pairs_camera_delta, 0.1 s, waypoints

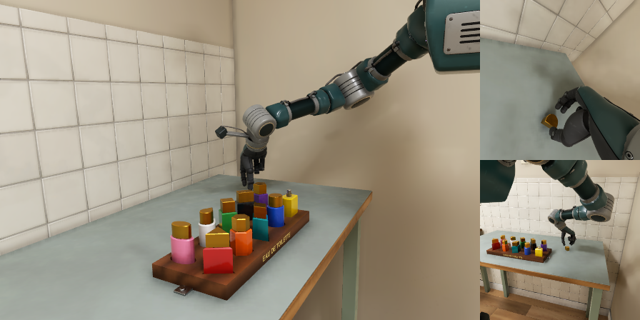R 26 72 1061, 2 98 18, -14 -18 97, 36, tips 15 21 124, 23 73 125, 6 72 126, -10 40 66, -22 39 59. Base. Camera 316, -3 -98 -18

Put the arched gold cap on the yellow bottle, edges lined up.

position x=+0 y=+15 z=+3 grip=+1 thumb thumb_x=+0 thumb_y=+0 thumb_z=+0 index index_x=+0 index_y=-1 index_z=+0 middle middle_x=+0 middle_y=-1 middle_z=+0 little little_x=+0 little_y=+0 little_z=+0 | base forward=+0 left=+0 turn_left=+0.0
